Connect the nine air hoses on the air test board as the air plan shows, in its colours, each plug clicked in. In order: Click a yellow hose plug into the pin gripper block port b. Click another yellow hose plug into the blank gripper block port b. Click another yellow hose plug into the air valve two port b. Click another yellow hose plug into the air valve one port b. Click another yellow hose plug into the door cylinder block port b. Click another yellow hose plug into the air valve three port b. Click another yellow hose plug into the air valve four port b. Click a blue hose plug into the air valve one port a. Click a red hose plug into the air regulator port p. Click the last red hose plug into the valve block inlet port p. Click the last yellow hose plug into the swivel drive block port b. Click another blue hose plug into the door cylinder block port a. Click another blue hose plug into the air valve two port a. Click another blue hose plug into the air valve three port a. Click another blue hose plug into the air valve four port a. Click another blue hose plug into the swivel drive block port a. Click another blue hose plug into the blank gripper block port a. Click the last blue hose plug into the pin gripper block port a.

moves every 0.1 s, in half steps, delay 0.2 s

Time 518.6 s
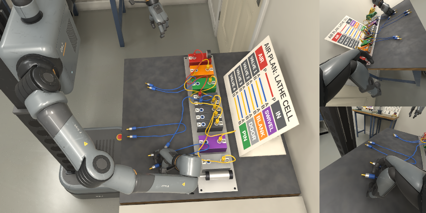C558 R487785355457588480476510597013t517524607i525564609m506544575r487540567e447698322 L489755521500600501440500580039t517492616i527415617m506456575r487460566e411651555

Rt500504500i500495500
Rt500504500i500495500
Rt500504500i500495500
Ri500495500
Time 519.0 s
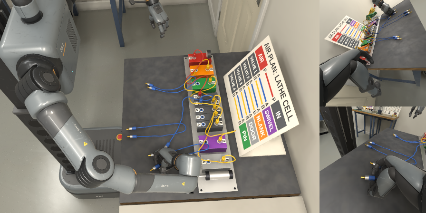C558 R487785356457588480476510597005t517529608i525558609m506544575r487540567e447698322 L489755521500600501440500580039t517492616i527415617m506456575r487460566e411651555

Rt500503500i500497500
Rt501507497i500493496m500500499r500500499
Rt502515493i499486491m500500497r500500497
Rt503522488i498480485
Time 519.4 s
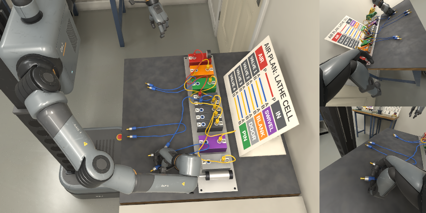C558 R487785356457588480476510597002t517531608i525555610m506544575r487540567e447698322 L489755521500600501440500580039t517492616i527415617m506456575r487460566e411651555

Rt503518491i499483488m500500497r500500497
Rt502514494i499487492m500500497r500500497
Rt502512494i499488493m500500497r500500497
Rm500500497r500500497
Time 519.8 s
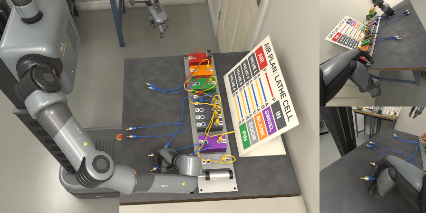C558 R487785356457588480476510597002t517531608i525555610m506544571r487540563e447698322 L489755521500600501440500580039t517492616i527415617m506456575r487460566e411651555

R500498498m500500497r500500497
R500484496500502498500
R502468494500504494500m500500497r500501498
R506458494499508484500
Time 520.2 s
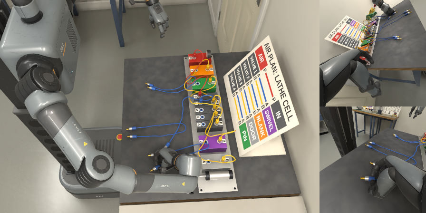C558 R487783355458588480476510597001t517531608i525555610m506544567r487540559e446697321 L489755521500600501440500580039t517492616i527415617m506456575r487460566e411651555

R508454492501512476500
R510450490501516472500m500501498r500501499
R516450489501518468500t502513494i499487491
R520452489501520468500t502512494i499488492r500501499
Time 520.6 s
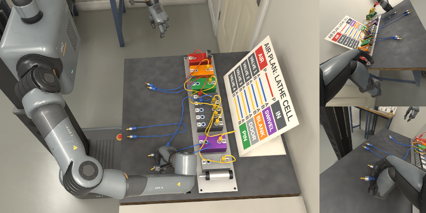C558 R489774354471594483487514598002t517531608i525555610m506544565r487541558e438688312 L489755521500600501440500580039t517492616i527415617m506456575r487460566e411651555

R522454491501520468500r500501499
R526458493501518468500t502513494i499487491
R528462493501518468500
R530466493501518468500t502512495i499488492
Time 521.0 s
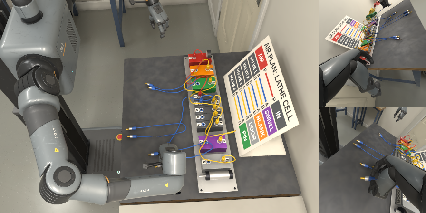C558 R495764352493599485504515599002t517532608i525555610m506545564r486543557e428678306 L489755521500600501440500580039t517492616i527415617m506456575r487460566e411651555

R530468493501518466500t503513494i499487491
R530470495501518466500t502512495i499488492
R532474497501518468500
R532476497499518468500t503514493i499486490
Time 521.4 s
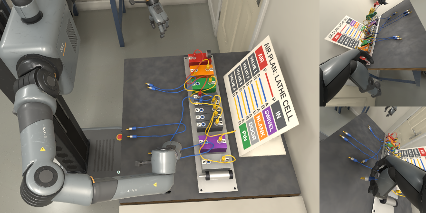C558 R502757351515598485521511597002t516532608i525554610m506545564r486543556e421670303 L489755521500600501440500580039t517492616i527415617m506456575r487460566e411651555

R532478497499518466500t503512494i499488492
R532480497501518466500t503514493i499486490
R532482499501518466500t503513494i499487491
R532484501501518466500t503515492i499485489
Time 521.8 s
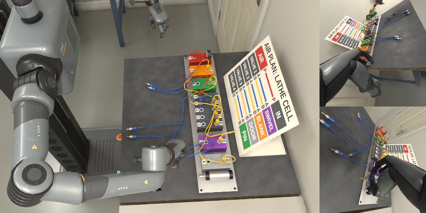C558 R510752350536591481536505593002t517532608i525555610m506545564r486543556e417666303 L489755521500600501440500580039t517492616i527415617m506456575r487460566e411651555

R532484501499518468500t503515493i499485490
R530488503499518470500
R528488505501516470500t504517491i499483488
R528490505501516470500t504520489i499481485
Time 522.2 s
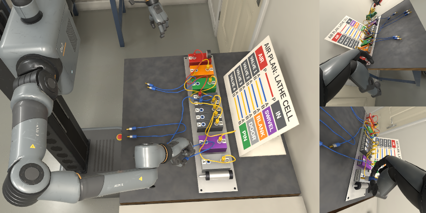C558 R518748350554580475549494587002t517532608i525554610m506545564r486543556e418664303 L489755521500600501440500580039t517492616i527415617m506456575r487460566e411651555

R528492503499518470500t504522488i498479484
R528494505499518468500t505524486i499478482
R530496505499518466500
R532502509499518466500
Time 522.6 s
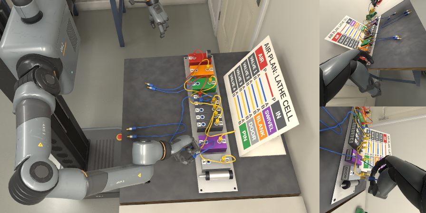C558 R525746350567566467557482580001t516532608i525554610m506545564r486543556e422667303 L489755521500600501440500580039t517492616i527415617m506456575r487460566e411651555

R532506511499518466500
R533514515499518470500
R537522515499516474500e537566523
R532536513499510482500
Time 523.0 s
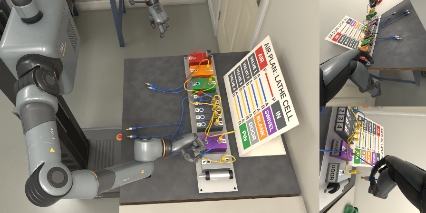C558 R532747352576549457561468572001t516532608i525554610m506545564r486543556e427680306 L489755521500600501440500580039t517492616i527415617m506456575r487460566e411651555

R526546511t505521488i498480483
R514546506t505517491i499483487m500500499r500501499
R504532502t504516492i499484488
R500518502t503511495i499488492
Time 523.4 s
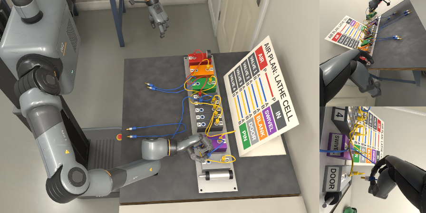C558 R538755354578543454562463570001t516532608i525554610m506545563r486543556e433691311 L489755521500600501440500580039t517492616i527415617m506456575r487460566e411651555

hold
R500500500
Rr500499501
hold
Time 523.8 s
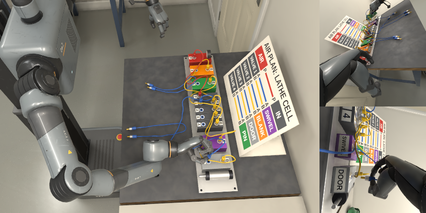C558 R538758354578543454562463570001t516532608i525554610m506545563r486544556e433693311 L489755521500600501440500580039t517492616i527415617m506456575r487460566e411651555

R502504496
R506510490498500498500
R506516490
R502522496498500500500
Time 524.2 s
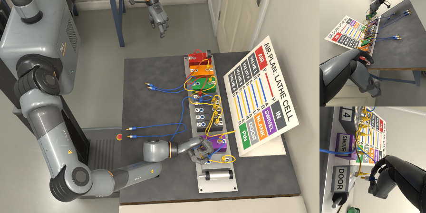C558 R539759353578542454561463570001t516532608i525554610m506545563r486543556e433693312 L489755521500600501440500580039t517492616i527415617m506456575r487460566e411651555

R500522500498500500500
R500518500
R500512504
R498506514
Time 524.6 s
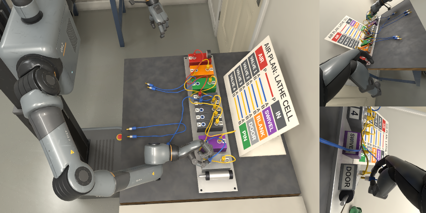C558 R539763353578541453561464570001t516532608i525554610m506545563r486543556e434696313 L489755521500600501440500580039t517492616i527415617m506456575r487460566e411651555

R499502520
R499500526
R499500530
R499500528
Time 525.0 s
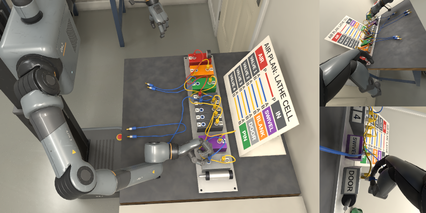C558 R539764357578541453561464570001t516532608i525554610m506545563r486543556e435698314 L489755521500600501440500580039t517492616i527415617m506456575r487460566e411651555

R499500520
hold
R500498492
R501498478e500486492
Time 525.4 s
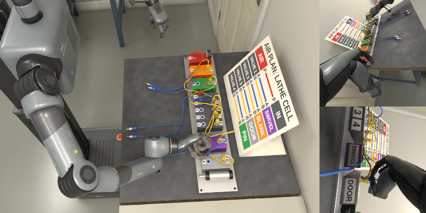C558 R539764361578541453561464570001t516532608i525554610m506545563r486543556e435700316 L489755521500600501440500580039t517492616i527415617m506456575r487460566e411651555

R501498470e502482492
R501498472e498486492
R501500480
Rt504511495i499488491m500500501
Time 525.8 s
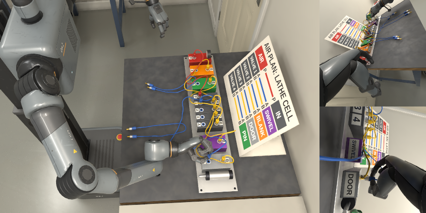C558 R539764355578541453561464570001t516532608i525554610m506545563r486543556e435697314 L489755521500600501440500580039t517492616i527415617m506456575r487460566e411651555

R500504498
R500508500
R500510500
R500508500
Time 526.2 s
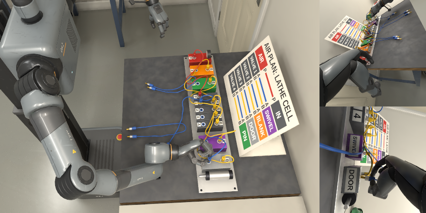C558 R539765354578541453561464570001t517532608i525554610m506545564r486543556e435697314 L489755521500600501440500580039t517492616i527415617m506456575r487460566e411651555

R498508502t504513494i499487490
Rt504515493i499485489
Rt505517491i499483487
R500506500t505520490i499481485
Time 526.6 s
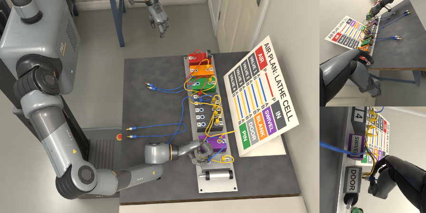C558 R539765354578541453561464570001t517531608i525554610m506545564r486543556e435698314 L489755521500600501440500580039t517492616i527415617m506456575r487460566e411651555

Rt506523488i499479483
R500502500t506524486i499478481
R500496500
R500494500
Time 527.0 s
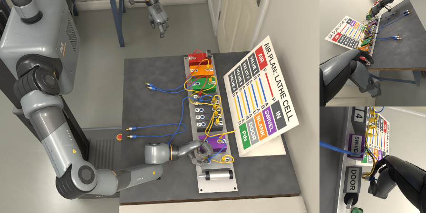C558 R539765354578541453561464570001t517532608i525554610m506545564r486543556e435698314 L489755521500600501440500580039t517492616i527415617m506456575r487460566e411651555

R500492500t505522488i498480483
R500494508t505518491i499483487m500500499r500501499
R499496518t504513494i499487490m500501498
R499498528t504511495i499488491
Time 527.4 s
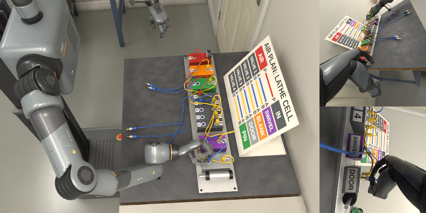C558 R539764355578541453561464570001t517532608i525554610m506545563r486543556e435697314 L489755521500600501440500580039t517492616i527415617m506456575r487460566e411651555

R499500534m500501500
R499500534m500499501
R497500530
R499500520
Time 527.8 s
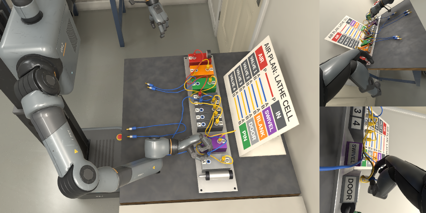C558 R539764362578541453561464570002t517531608i525554610m506546562r486544556e436700316 L489755521500600501440500580039t517492616i527415617m506456575r487460566e411651555

hold
R500500492
R501500476
R501498466
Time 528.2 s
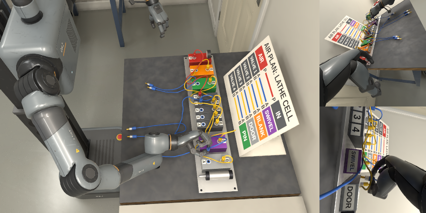C558 R539764364578541453561464570002t517531608i525554610m506545563r486544556e436701316 L489755521500600501440500580039t517492616i527415617m506456575r487460566e411651555

R501498464
R501500468
R501500476
R502500486
